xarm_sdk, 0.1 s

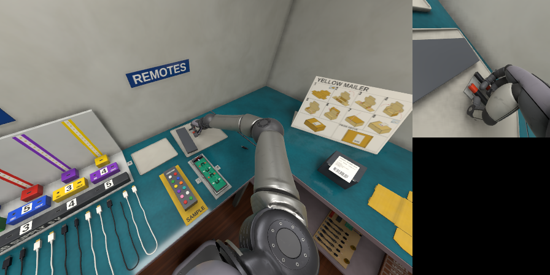R 635 -347 7, 15 0 -99, 99 4 15, 9, tips 15 24 90, 15 54 91, 5 37 62, -8 34 55. Base. Head -36 47. Camera 116 -49 591, 55 -40 -73, -59 -81 0
arm.set_servo_cartesian([635.3, -347.2, 6.6, 171.2, 0.2, 92.1])
arm.set_gripper_position(91)
arm.move_thumb(14.6, 24.3, 90.3)
arm.move_index(14.6, 54.1, 91.3)
arm.move_middle(5.5, 36.9, 62.0)
arm.move_ring(-8.3, 33.8, 55.0)
base.move(0.0, 0.0, 0.0)
head.move(-36.1, 46.8)

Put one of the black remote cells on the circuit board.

arm.set_servo_cartesian([635.5, -347.2, 6.8, 171.2, 0.1, 92.1])
arm.set_gripper_position(21)
arm.move_thumb(14.6, 29.2, 90.3)
arm.move_index(14.7, 49.3, 91.3)
arm.move_middle(5.5, 37.0, 62.2)
arm.move_ring(-8.8, 34.1, 54.5)
base.move(0.0, 0.2, 0.0)
